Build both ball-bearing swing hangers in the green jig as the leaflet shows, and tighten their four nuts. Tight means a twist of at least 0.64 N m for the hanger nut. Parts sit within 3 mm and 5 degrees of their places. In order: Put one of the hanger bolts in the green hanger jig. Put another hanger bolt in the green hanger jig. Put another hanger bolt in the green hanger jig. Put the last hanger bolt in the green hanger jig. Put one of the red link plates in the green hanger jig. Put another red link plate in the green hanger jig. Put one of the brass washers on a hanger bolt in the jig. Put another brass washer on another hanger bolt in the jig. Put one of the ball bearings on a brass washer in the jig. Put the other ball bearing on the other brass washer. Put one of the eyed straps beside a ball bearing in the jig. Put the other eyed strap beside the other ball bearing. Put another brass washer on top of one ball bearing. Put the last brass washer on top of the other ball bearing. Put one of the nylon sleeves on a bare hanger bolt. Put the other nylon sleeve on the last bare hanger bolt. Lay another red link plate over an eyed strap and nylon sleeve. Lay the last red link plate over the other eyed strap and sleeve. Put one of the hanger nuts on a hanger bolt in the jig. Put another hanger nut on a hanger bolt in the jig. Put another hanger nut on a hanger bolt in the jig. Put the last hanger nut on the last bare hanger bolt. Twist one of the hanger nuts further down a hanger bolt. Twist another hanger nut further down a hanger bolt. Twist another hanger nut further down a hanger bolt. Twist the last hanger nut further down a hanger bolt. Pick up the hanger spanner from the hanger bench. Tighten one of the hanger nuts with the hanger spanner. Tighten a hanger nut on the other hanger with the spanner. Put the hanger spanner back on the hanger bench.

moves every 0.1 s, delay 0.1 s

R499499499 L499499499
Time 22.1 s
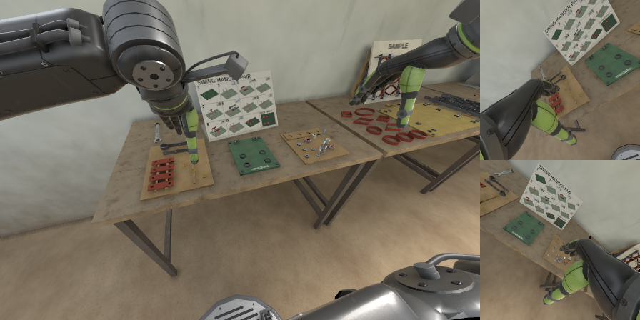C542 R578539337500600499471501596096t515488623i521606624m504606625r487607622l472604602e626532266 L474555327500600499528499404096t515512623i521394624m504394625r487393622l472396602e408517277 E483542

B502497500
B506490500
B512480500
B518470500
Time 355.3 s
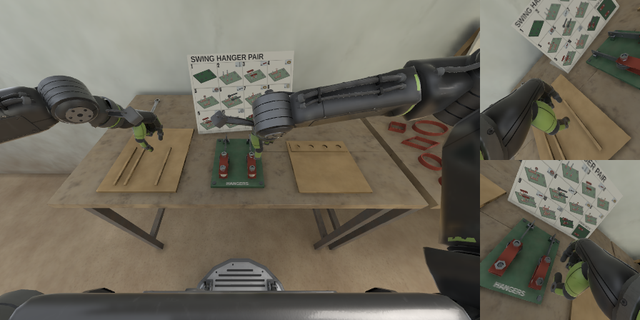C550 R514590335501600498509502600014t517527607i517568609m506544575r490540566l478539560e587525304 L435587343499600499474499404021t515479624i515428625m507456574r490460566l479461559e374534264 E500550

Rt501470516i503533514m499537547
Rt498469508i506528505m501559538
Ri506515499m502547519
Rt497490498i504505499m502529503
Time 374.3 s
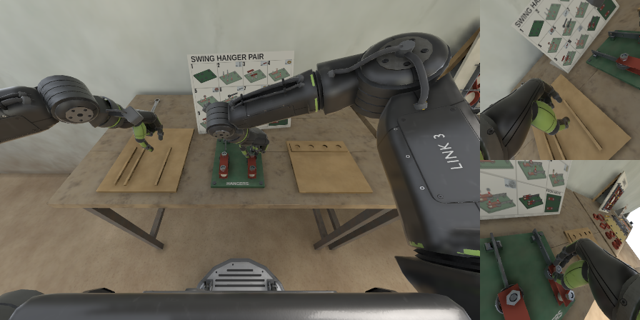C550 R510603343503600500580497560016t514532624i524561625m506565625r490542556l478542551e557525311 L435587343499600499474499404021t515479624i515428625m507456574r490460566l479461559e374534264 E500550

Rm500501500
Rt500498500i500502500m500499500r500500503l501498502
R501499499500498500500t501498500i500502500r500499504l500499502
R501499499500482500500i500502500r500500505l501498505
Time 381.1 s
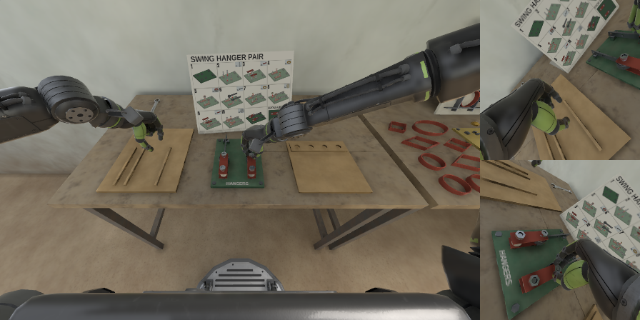C550 R511603343499600502439498579011t515534623i524560625m506561625r490542556l478542551e584511298 L435587342499600499474499404021t515479624i515428625m507456574r490460566l479461559e374534264 E500550

R500498499501521500500
R500499499500533501500
R499499500500544501500e476510515
R499499500500548500500
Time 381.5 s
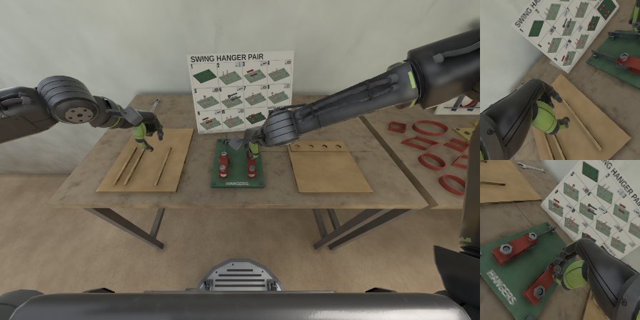C550 R510603343500600503491497600011t515534623i524559625m506561625r490542556l478542551e580515302 L435587343499600499474499404021t515479624i515428625m507456574r490460566l479461559e374534264 E500550

R499499500500549500500e460510516
R499499500500548500500t502508498i499498499r500501500e467523518
R500499500499548500500
R501499500499548500500
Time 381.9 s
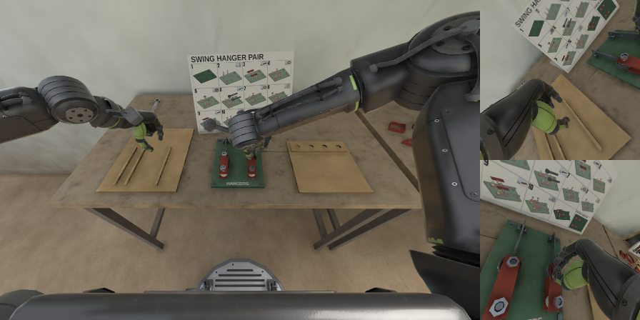C550 R510603343502600502552498585011t516534624i523559624m506560625r490543556l478542551e565522309 L435587343499600499474499404021t515479624i515428625m507456574r490460566l479461559e374534264 E500550

R500499500499541499500
R500499499499523499500
hold
hold
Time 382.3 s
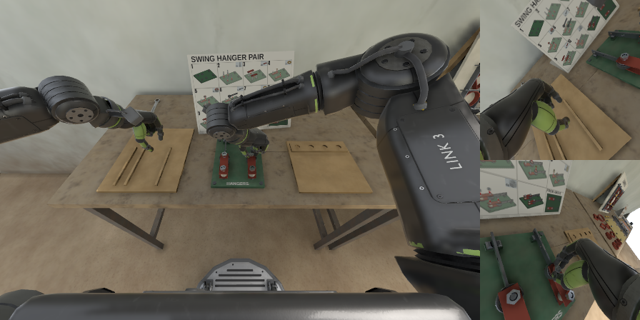C550 R510603343504600500580497560011t517534624i523560624m506560625r490543556l478542551e557526311 L435587342499600499474499404021t515479624i515428625m507456574r490460566l479461559e375534264 E500550

Rt500505499i500499500m500496498
hold
hold
R500499499i500499500
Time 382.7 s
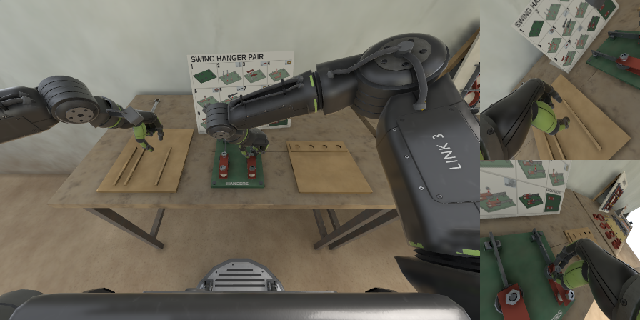C550 R510603343504600500580497560011t516534624i524560625m506560625r490543556l478542551e557525311 L435587343499600499474499404021t515479624i515428625m507456574r490460566l479461559e374534264 E500550

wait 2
Rt500503499m500497499
Rt500501500i499500500m500499500
Rt500498500i500502500m500502500
Rt500496500i500504500m500504500
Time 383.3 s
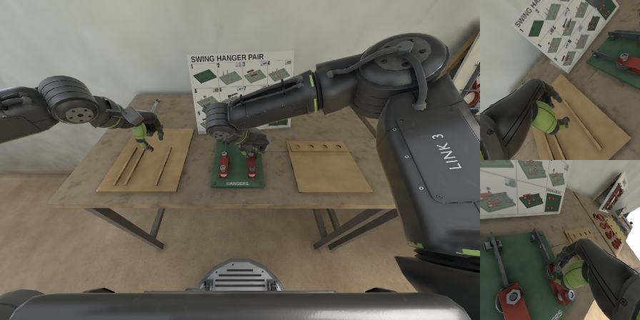C550 R510603343504600500580497560013t516533624i523561625m507562626r490543556l478542551e557525311 L435587343499600499474499404021t515479624i515428625m507456574r490460566l479461559e374534264 E500550

hold
Ri500501500
Ri500501500m500501500r500498502l500499502
Rt499499500r500498504l500499503
R501499499501492500500i500502501r500498507l501498506
